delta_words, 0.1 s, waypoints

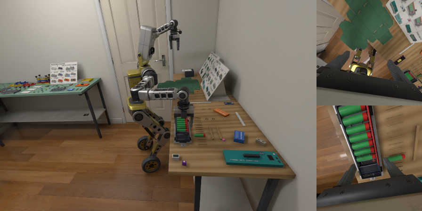R 107 543 763, 0 100 0, 99 0 -11, 80. L 137 203 1532, 0 100 0, 45 0 -89, 110. Base. Camera 612, -4 46 89, 100 9 0

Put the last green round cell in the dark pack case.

R right 83 down 3 near 32 cw 1 L right 1 near 1 tipaway 0 B500500500
